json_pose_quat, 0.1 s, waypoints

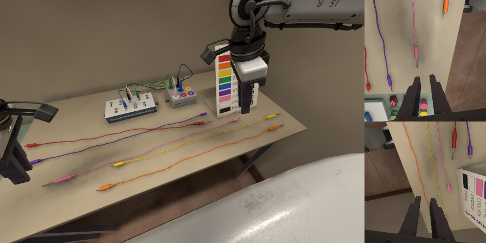R 356 -313 1029, -12 -30 -95, 93 -38 0, 21. L 373 312 986, -7 38 -92, -98 -18 0, 21. Base. Camera 143 -26 1303, 61 -22 -76, -34 -94 0
{"right": {"position": [0.356, -0.313, 1.029], "rotation": [0.093, 0.819, 0.550, -0.137], "gripper": 0.021}, "left": {"position": [0.373, 0.312, 0.986], "rotation": [0.128, -0.752, 0.628, 0.151], "gripper": 0.021}, "base": [0.000, 0.000, 0.000]}

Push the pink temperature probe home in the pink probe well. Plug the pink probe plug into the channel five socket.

{"right": {"position": [0.384, -0.356, 1.020], "rotation": [0.159, 0.742, 0.625, -0.185]}, "left": {"position": [0.392, 0.302, 0.954], "rotation": [0.171, -0.707, 0.662, 0.182]}}
